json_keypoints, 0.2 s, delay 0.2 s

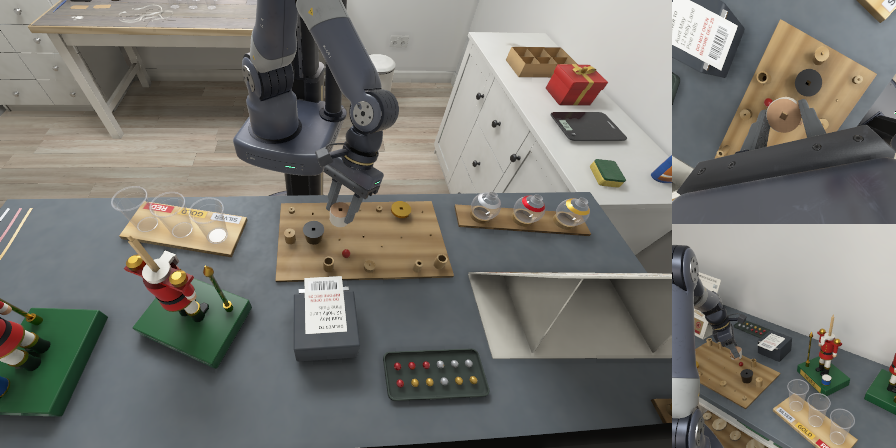R 396 290 124, 31 -16 -94, -46 -89 0, 43. Base. Camera 839 378 667, -59 -13 -79, -25 97 3
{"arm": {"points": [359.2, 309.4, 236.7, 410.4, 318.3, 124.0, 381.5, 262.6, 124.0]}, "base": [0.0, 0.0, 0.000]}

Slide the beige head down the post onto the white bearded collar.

{"arm": {"points": [413.9, 267.4, 306.2, 462.8, 267.9, 193.4, 434.3, 223.1, 193.4]}}
